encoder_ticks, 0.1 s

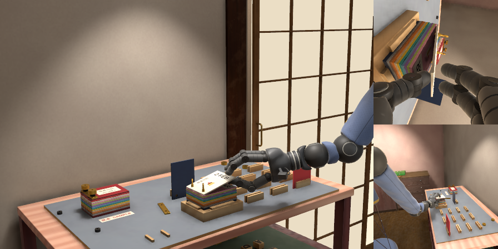R joints 46 116 -107 126 45 7 67, 474 -675 121, 96 16 -21, 18 17 97, 13, tips 0 -19 176, 15 17 178, -15 16 178. Torso joints 618. Base. Camera 377 673 552, 17 -97 -20, -99 -17 -2
2568,3371,835,3476,2555,2131,2816,13,0,-19,176,15,17,178,-15,16,178,618,0,0,2048

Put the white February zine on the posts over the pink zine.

2563,3379,834,3484,2548,2106,2814,14,0,-19,176,15,17,178,-15,17,178,618,0,0,2048
